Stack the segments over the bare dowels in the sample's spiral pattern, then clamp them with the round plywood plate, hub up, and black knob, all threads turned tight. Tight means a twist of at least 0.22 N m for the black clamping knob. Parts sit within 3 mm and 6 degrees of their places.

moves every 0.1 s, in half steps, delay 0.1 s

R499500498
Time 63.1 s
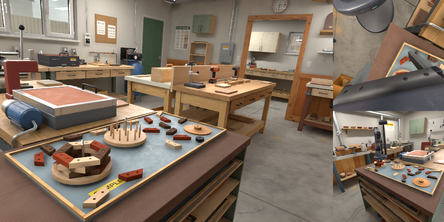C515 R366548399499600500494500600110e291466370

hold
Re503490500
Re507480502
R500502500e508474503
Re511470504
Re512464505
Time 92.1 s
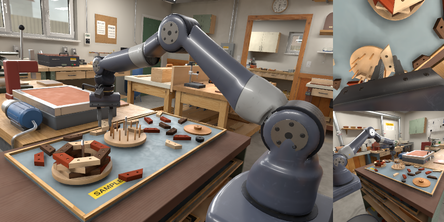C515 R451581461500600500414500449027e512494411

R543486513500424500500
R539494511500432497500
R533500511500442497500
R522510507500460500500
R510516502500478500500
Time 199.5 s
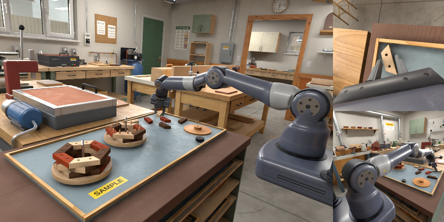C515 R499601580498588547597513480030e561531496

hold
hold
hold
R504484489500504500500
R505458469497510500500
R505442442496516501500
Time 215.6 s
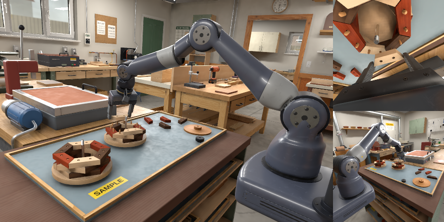C515 R455583494481594529415500447083e533493438

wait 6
R504502502
R503506503500498500500
R503508503
R503508500
R504510499
R503512500
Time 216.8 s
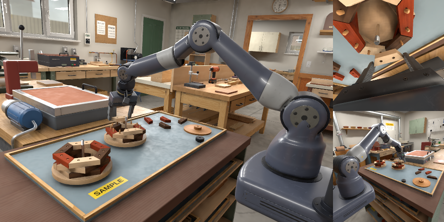C515 R455585494481594529416500446083e533494439

hold
hold
R503498500
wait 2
R501502502
R501506502
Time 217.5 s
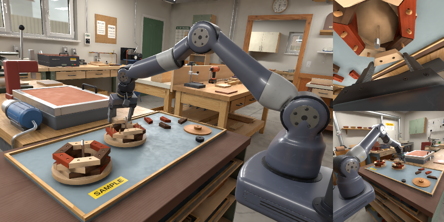C515 R455587494481594529416500446083e532495439

R501508502
R501506502
hold
R501500502
hold
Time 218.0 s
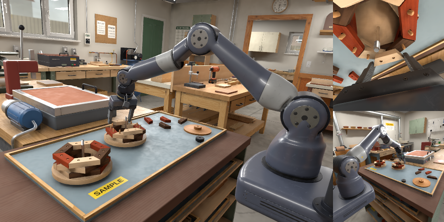C515 R455589494482594529416500446083e532496439

hold
R501498502501500502510
R501498502501500502507
hold
hold
R503492500
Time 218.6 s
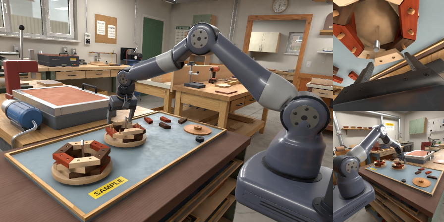C515 R455589494481594530415500447090e532496439

R507464502499498498500
R516440510496498498460
R543448531493498495500
R572478551491498492500
R585498561489498491500
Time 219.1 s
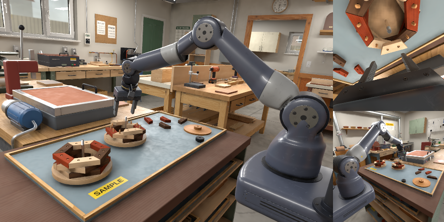C515 R464579500484596525417500445064e538490443

R587510559486498491500
R584518559486496491500
R584524559489496491500
R583528558489496491500
R583532555489498491500
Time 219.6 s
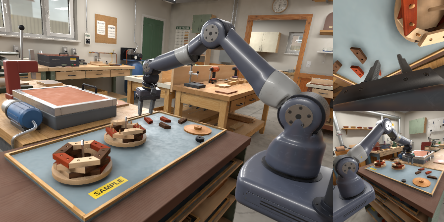C515 R487585516491599513419500442050e546491455

R580536555488498492500
R576542553488496492500
R567546545489496491500
R552550534491498492500
R530542519
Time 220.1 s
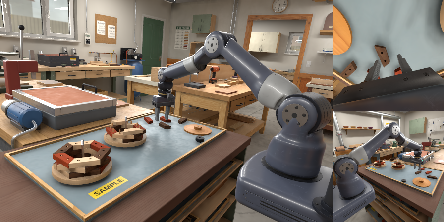C515 R506598530499600501420500440050e551501467

R512532505499500498500
R504520499
R502512499
hold
hold
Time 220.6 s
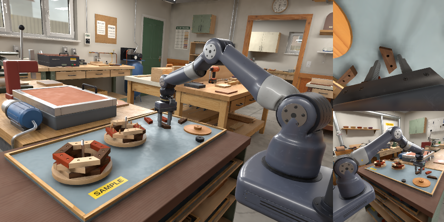C515 R507602530499600501420500440050e551505469

hold
hold
hold
R500500497
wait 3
R499498496500498500488
R498498494500498500460
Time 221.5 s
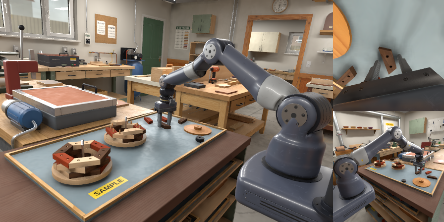C515 R507603529499600501421500439050e551505468

R499498496500500500460
R502498499500500500460
hold
R502498499500500500460
R502498499500500500467
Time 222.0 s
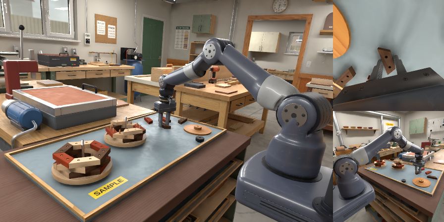C515 R506603529499600501421500439028e551504468

hold
hold
R500494497500502500500
R494474484500508500500
R485450468500514500500
R474444443500520500500
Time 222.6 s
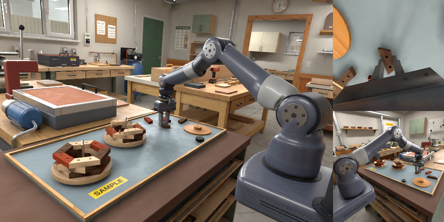C515 R505599527499600501418500442027e551500465

R465452424500526500500
R460458415500528500500
R460462415498528501500
R460466415498530501500
R459468414500530500500
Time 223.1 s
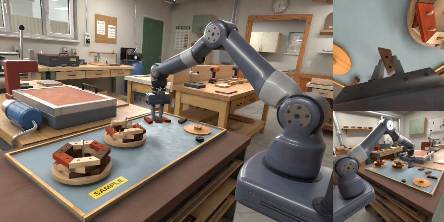C515 R495587506500600501407500465027e547488452

R459470411500528500500
R460474412498528501500
R461480417498528501500
R465488424498524501500
R478502450500516500500
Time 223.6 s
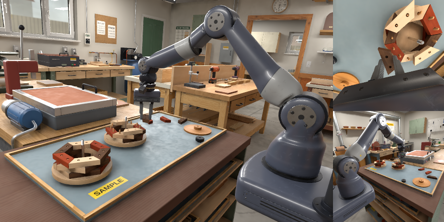C515 R483581483500600501400500491027e544482439

R490514477500508500500
R499514493498504501500
hold
R503498500
hold
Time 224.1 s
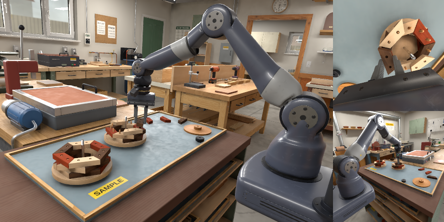C515 R480583478500600501400500497027e542482438

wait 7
R506498500
hold
R503498500
hold
hold
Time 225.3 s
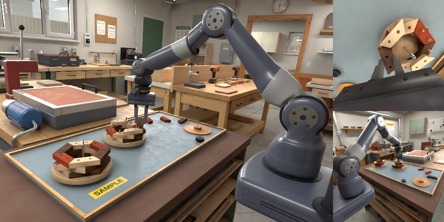C515 R480583478500600501400500497027e542482438

R503504497
R504508499500498500500
R504510499
R503510500
R502510499
R504512499
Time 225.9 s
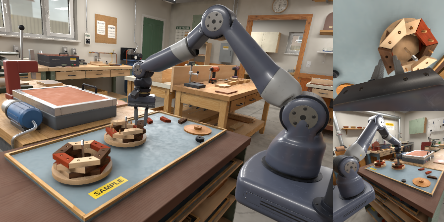C515 R480586478500600501400500496027e542483439

hold
hold
hold
R506504500
R506508500
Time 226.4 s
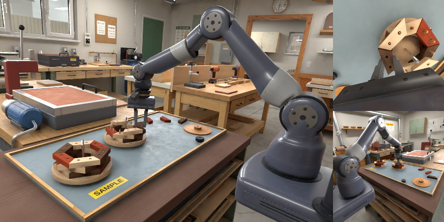C515 R480588478499600501400499496027e541484439

R506508500
R507506499
R507504499
hold
hold
R506502500502500499510
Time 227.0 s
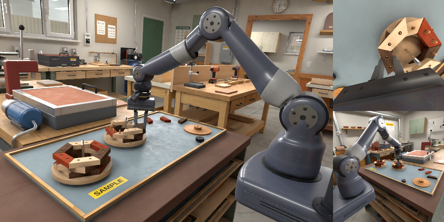C515 R480589478499600501400499496027e541484439

R506502500502500499507
R506500500
hold
R505482506500498500500
R507456517500496500500
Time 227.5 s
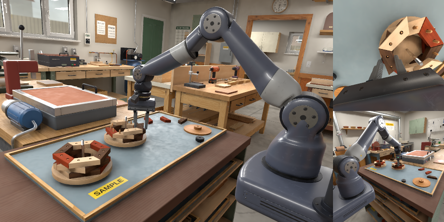C515 R481587479500600501400500495035e541484439

R517452544501490502516
R528476577503484503500
R535500600504480502500
R536510604504478502500
R536512601504478502500
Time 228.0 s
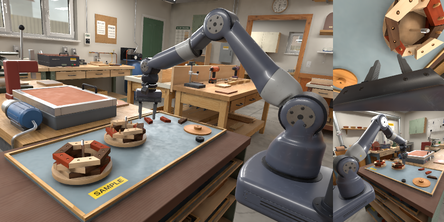C515 R488583499498600503402498481050e546485448

R537512603505478503500
R536514601507480502500
R536516601507480502500
R535520603506478500500
R535520600506480500500
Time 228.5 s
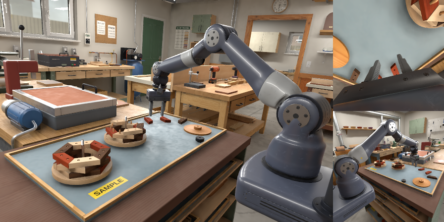C515 R499588530495600507409498459050e550497462

R533522598507480502500
R533522598507480502500
R532530591506480500500
R528538580506482500500
R518538554504488502500
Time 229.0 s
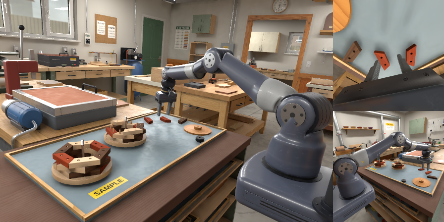C515 R507596553493599511417500444050e554518476

R509534522
R504528505
R502518499
R502510499
hold
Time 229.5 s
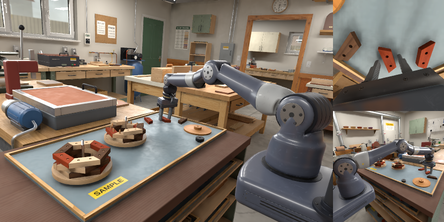C515 R508603556492599511418500443050e554525478

hold
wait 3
R500498497
hold
R500498497
hold
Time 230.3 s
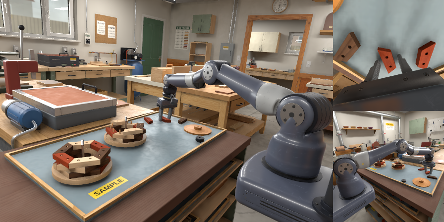C515 R507603556492599511418500443050e554525478

hold
R500496497500498500488
R502494496500496500460
R502496496500498500460
R502498499500500500462
hold
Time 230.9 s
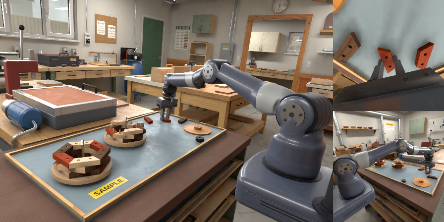C515 R507602555492599511419500441027e554524478

hold
hold
R500494494500498500500
R490476477500494500500
R479456458500490500500
R466450434500486500500
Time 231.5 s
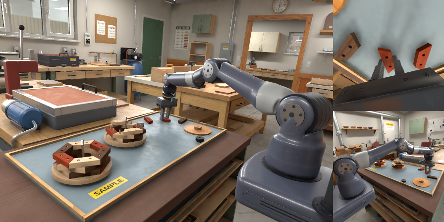C515 R506599552491599511421500439027e553517475

R459458417500484500500
R456464411500484500500
R456466411500482500500
R455468409499482498500
R455470409499482498500
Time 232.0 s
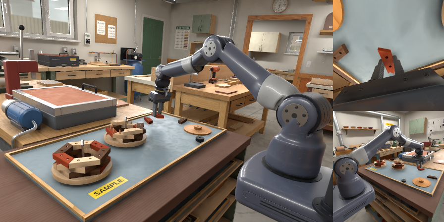C515 R493589530490599510431500427027e548498462

R455472409498482501500
R453474408498482501500
R453476408500482500500
R455478409500484500500
R457482412500484500500
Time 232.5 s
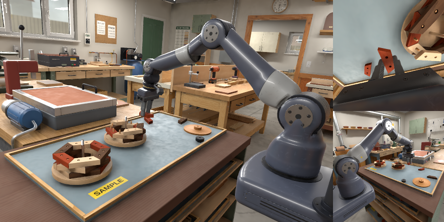C515 R479582503489599508446500416027e544488449

R461490422498484501500
R475506447498490501500
R490518474500494500500
R499514493
hold
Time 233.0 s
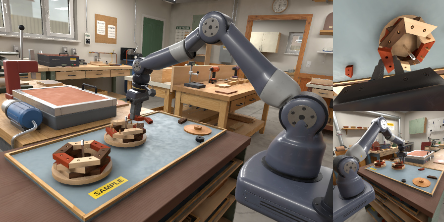C515 R472583491488599506453500412027e541487443

hold
hold
hold
hold
hold
R503498500
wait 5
R504500502
R503504503
R501506502
R503504500
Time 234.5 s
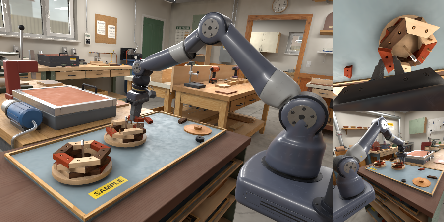C515 R472584491488599506453500412027e541488444

R503504497
R503504497
R502508499
R502508499
R503506500
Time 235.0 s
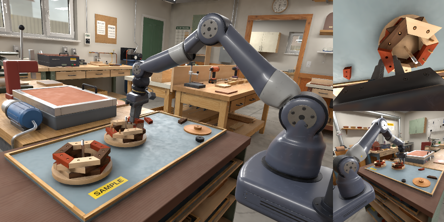C515 R472587491488599506453500412027e540489444

hold
hold
R501502502
R503506503
R504508502
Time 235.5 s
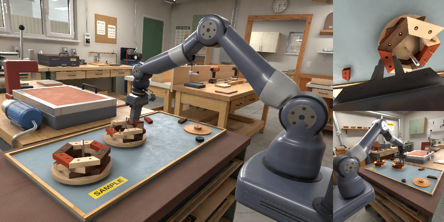C515 R472588491488599506453500412027e540489444

R504506502
hold
hold
hold
R504500502500500500510
R504500502500500500507
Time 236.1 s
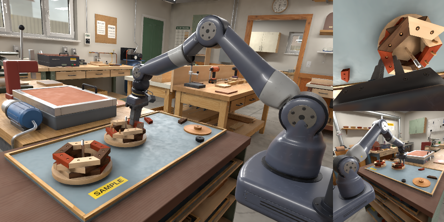C515 R472589491488599506453500411033e540490444

hold
hold
R504482505500502500500
R506456516501508502500
R511454543501516502516
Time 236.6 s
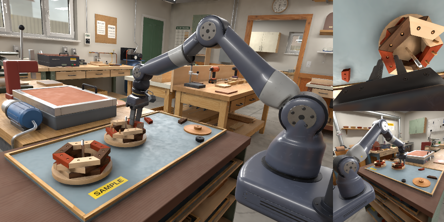C515 R473586492488599506452499412035e541488444

R520478583504526502500
R525508601504532502500
R526518605504534502500
R525522604503536503500
R525524604504536505500
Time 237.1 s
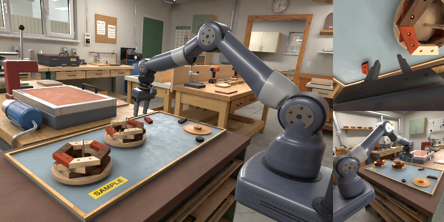C515 R478585515489599512430501428050e542498456

R525526601505534503500
R525532601505534503500
R521538591504532505500
R519544576504530505500
R512544550504520505500
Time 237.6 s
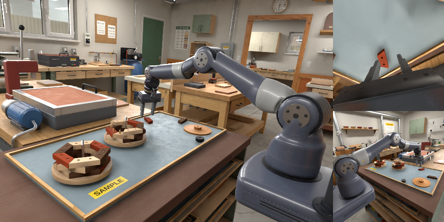C515 R485595544491598519410500456050e543520469

R506538522503508503500
R501526504
R502516499
R502508499
hold
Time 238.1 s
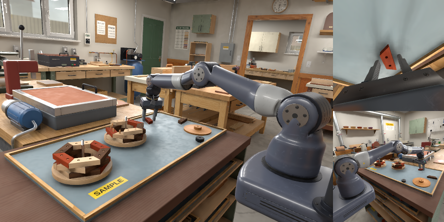C515 R486602547491597520408500460050e543526471

hold
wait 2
R500498497
hold
R500498497
hold
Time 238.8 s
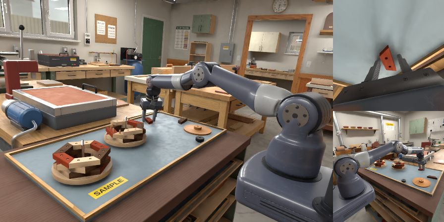C515 R485603546491597520409500460050e543526470

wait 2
R504498499500500500488
R504496499500500500460
R503496500500500500460
R503498500500500500460
hold
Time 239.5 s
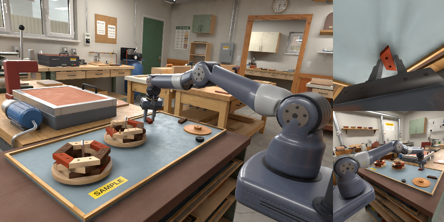C515 R486602547491597520409500460028e543526470

hold
hold
R500494494500498500500
R496474480500494500500
R488450460500490500500
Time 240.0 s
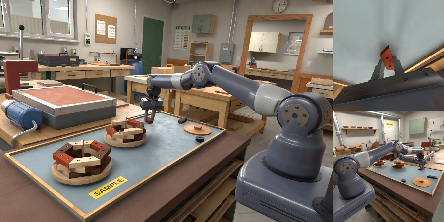C515 R485602546491598520409500459027e543523470

R481440436500484500500
R477444419499482498500
R473448409499480498500
R473454409499480498500
R473456409500480500500
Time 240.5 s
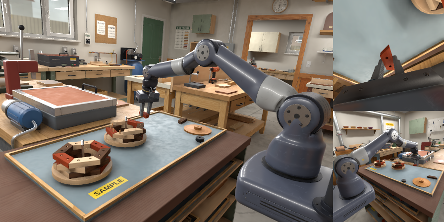C515 R479588526488598518417500445027e542500458

R473458409498480501500
R473460409497480500500
R472462408499480498500
R472466408500480500500
R472468405500480500500
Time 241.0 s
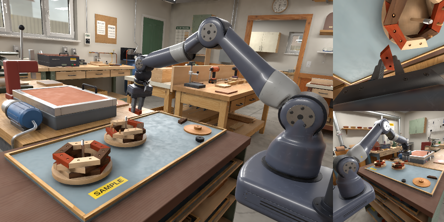C515 R469576499485598515430500428027e542487444

R471474403500480500500
R471480400498480501500
R472490402498480501500
R473502406500480500500
R477528422500480500500
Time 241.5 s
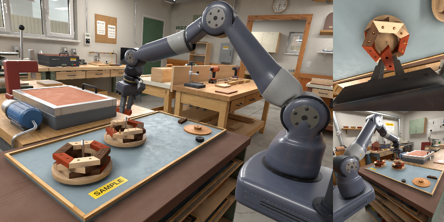C515 R462572475482598512443500418027e540480431

R482548441500482503500
R492550467500490503500
R499536487500494500500
R502518499
hold
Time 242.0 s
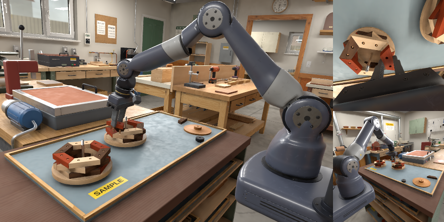C515 R458583464481598510453500412027e536484429

hold
hold
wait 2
R507498502
hold
hold
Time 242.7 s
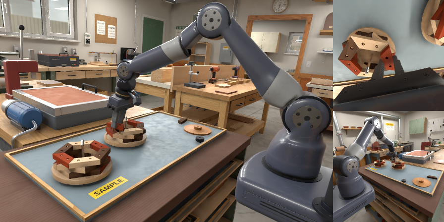C515 R458583464480598510453500412027e537483429

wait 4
R500500500500500503500
R499502498498498504500
R500506500
R503508500
R503510500
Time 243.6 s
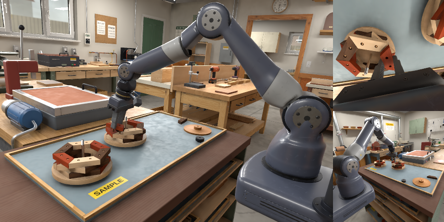C515 R458585464479597510454499411027e536484429

R503510500
hold
hold
hold
R503502497
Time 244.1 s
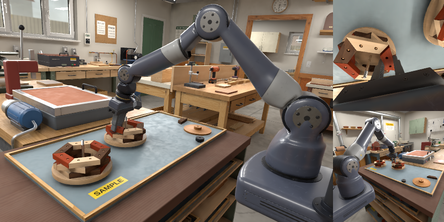C515 R458587464479597510454499411027e536485430

R503506497
R503508497
R502508499
hold
hold
